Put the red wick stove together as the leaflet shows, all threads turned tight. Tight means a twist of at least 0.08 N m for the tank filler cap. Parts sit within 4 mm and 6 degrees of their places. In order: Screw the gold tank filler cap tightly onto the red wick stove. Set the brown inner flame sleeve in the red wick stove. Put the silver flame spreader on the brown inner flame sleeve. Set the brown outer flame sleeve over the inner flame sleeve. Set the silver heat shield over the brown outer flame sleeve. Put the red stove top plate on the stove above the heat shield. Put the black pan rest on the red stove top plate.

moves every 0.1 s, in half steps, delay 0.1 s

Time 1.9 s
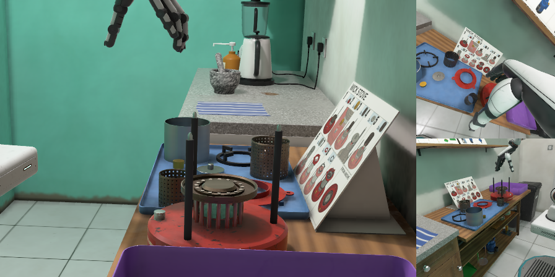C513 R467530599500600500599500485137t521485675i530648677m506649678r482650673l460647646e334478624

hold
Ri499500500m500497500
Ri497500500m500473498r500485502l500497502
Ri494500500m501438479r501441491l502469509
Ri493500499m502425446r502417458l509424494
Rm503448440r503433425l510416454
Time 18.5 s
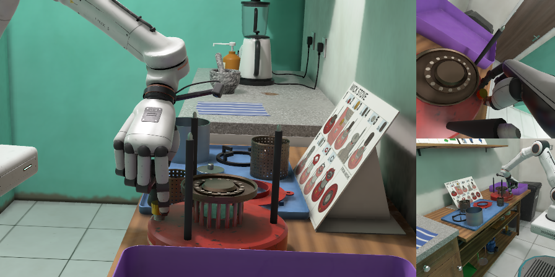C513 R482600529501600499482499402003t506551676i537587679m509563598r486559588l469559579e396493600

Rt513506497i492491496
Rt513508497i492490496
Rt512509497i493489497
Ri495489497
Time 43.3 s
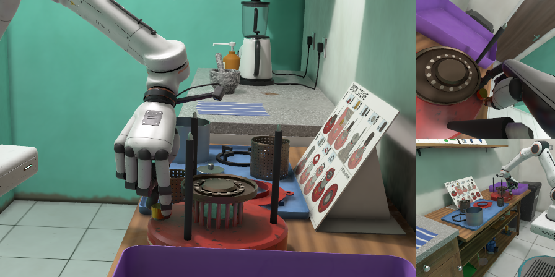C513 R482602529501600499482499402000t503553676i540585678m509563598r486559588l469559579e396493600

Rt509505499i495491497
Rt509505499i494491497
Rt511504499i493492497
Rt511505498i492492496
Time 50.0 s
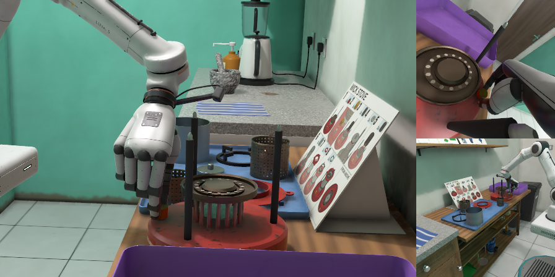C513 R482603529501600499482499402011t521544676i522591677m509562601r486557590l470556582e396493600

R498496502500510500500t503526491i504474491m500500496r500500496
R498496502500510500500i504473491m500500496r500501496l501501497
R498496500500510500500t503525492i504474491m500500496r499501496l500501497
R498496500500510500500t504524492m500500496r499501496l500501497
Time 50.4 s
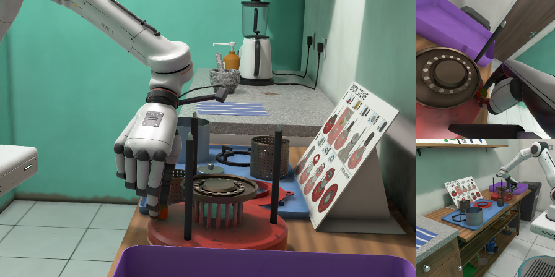C513 R482602529500600499476499403010t520545676i521591678m509562596r486558585l470557577e398494600

R498496500502508500500t505523493i504475492m500500496r499501496l500501497
Ri504476492m500501496r500501497l500501497
R496496503500504500500t505522493i503477492m500501497r500502498
Rm500502498r500502498
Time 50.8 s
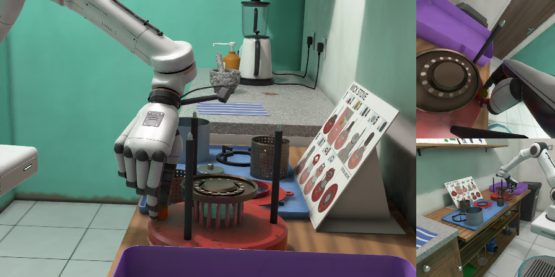C513 R482602529501600500472500404011t519545676i522591678m509563591r486558581l469559573e399495599

R498498502500504500500
R498498502500504500500t506521493i503478493m500501499r499502499
R496496503500504500500
R498498500500500500500
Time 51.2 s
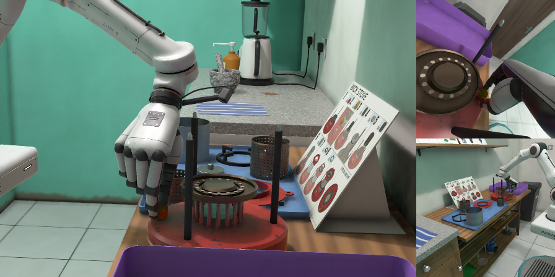C513 R482602529501600499470499405012t519545676i522591678m509564589r486561580l469559573e399496599

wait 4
Rt507521494i503480494
Rt503510498i501490498
R498496502t500499500i499500500
Ri500501500
Rt500498500i500501500
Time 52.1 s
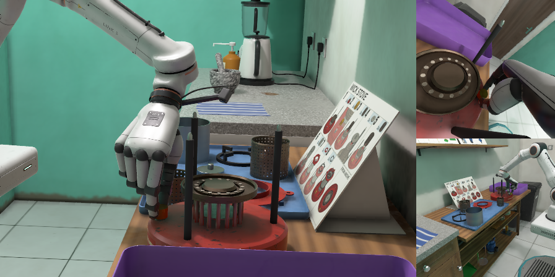C513 R482602529501600499470499405013t519544676i521592678m509564589r485561580l469559573e399495599

R498496500t500498500i500501500
R498494500t500497500i500502500
R497476505t501490500i500509499m500500503r500500504l501498505
R492458514500498500500t502485501i500514500m500498510r500499506l500498504
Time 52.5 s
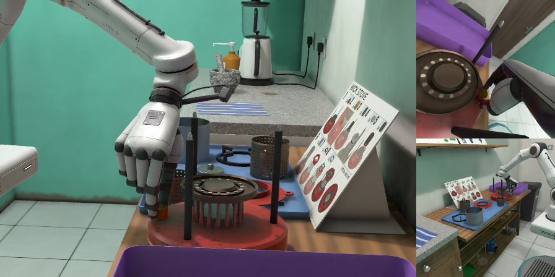C513 R482602529500600499470499405017t518541676i521594678m509564589r485561580l469559573e399495599

R483450540500492500500t502482500i500517500m500499508r501495507l501496505
R473454566500486500500t502482500i500517500m500500509r500497507l501499506
R468454581500484500500t501482500i500517500m500499507r500501505l501499505
R466454583500484500500t500482500i500517500m500499506r500501505l500501504
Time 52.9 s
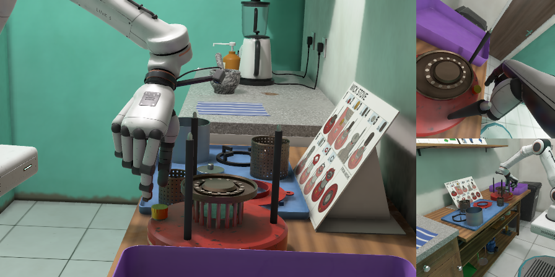C513 R479593537501600499475499403046t521521676i521614678m509563599r486557588l470555579e392489605

R469456587502484502500t500486500i500513500l500500503
R475460590502482502500
R492474593502482502500i500502500m500500501r500499501l501500501
R511490594502482502500
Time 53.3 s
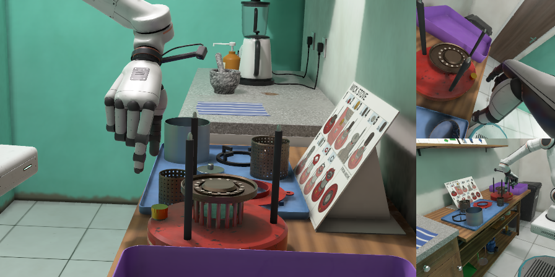C513 R473584556501600499488499401074t521502676i521632678m509562605r486558593l469556584e377482614

R532508586502482502500
R542518576502484502500
R542524564504486501500
R536526553504488499500
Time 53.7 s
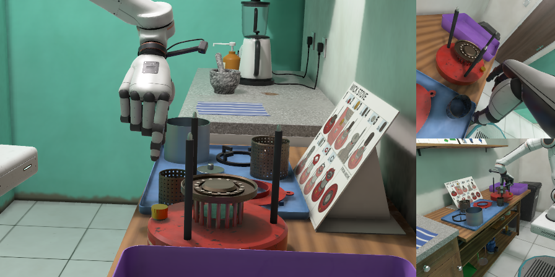C513 R479584575501600499501499400075t521501676i521632678m509562605r486557594l470556584e377481618

R522528531502492500500
R511528514
R503520504
R500510500
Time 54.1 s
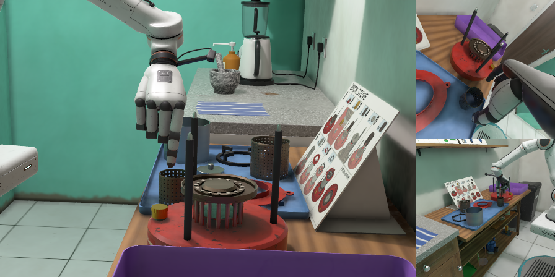C513 R484590582500600499507499400075t521501676i521632678m509562605r486557594l470556584e383483619

hold
R498500500
R498500500
hold
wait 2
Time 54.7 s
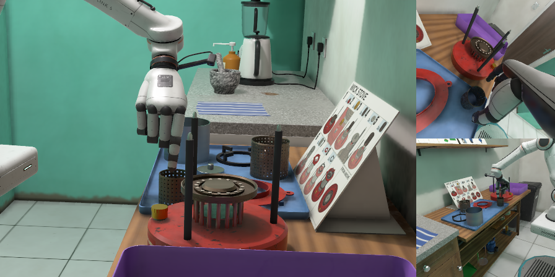C513 R485592583500600500507500400075t521501676i521632678m509562605r486557594l470556584e383484619

hold
Rt500499500i501501500m499500501
Rt500496500i503505500m499501516
Rt500490500i507507501m498516545
Rt500488500i509514499m499558565
Rt501489499i509510499m501575551
Ri505507499m502558521
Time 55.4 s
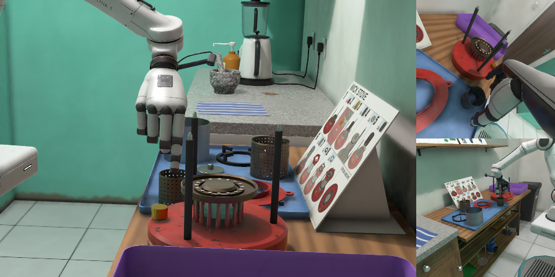C513 R485592583500600500507500400101t521490676i528642678m507582657r486557594l470556584e383484619

Rt500497499m502533502
Rm501515499
Rm500508500
R498500500t500509502i500495501m500491500
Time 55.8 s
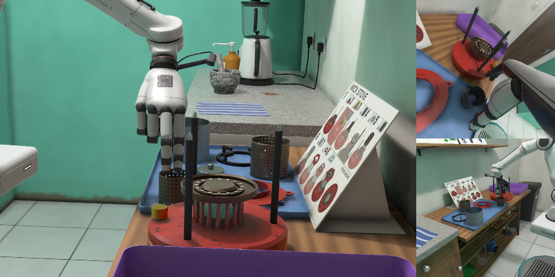C513 R485592583500600500507500400137t521484675i533648677m509647678r486557594l470556584e383484619

R500504500t500515502i500490501m500488500
R502508500t500516501i501490500m500488500
R504512499t500511500m500489500
R504514499t500510500i500493499m500488500
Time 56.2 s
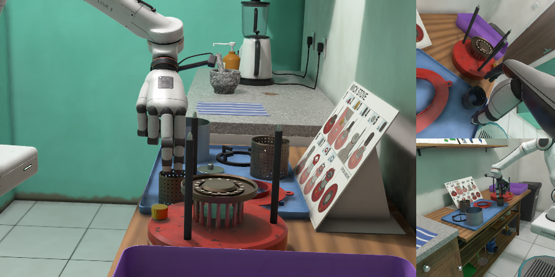C513 R485593583500600500507500400116t522499677i533636679m509637678r486557594l470556584e384484619

R502516500t500504500i500490500m500495500
R500516500t500504500i500490500m500495500
R500516498t500503500i500496500
R500516498t499500500i500501500m500499500
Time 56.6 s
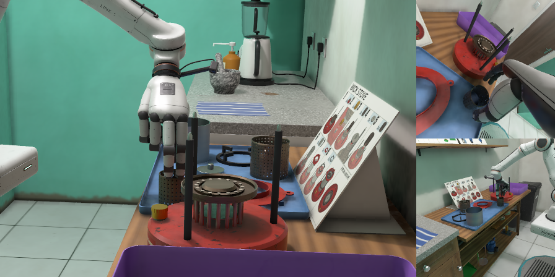C513 R486597583500600500507500400098t522507677i534625678m509626678r486557594l470556584e386485619

R498518498t500508500i500497500m500496500r500500498l500500498
R498518500t500499500i500501500m500499500r499500500l500500501
R498516500t500506500i500497500m500496500r500500499l500500499
R498514500t500498500i500500499m500501500r500500501l500500501
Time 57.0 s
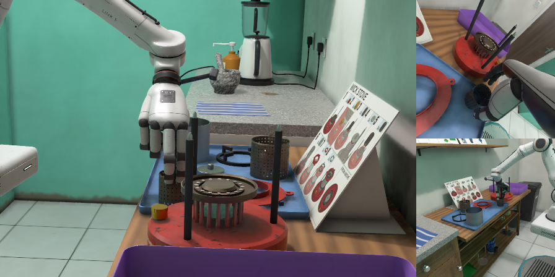C513 R486601583500600500507500400090t521512677i534623678m509622678r486557593l470556584e388486619

R498514498i500499500
R498512498
hold
R498500500
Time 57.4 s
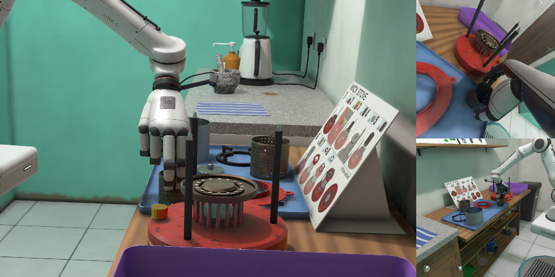C513 R486604583500600500507500400091t521511677i534623678m509623678r486557594l469556584e390487619

R498498500
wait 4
Rt500503500i500496500m500495500
Rt500509500i500491500m500489500
Rt500510500i500489500m500488500
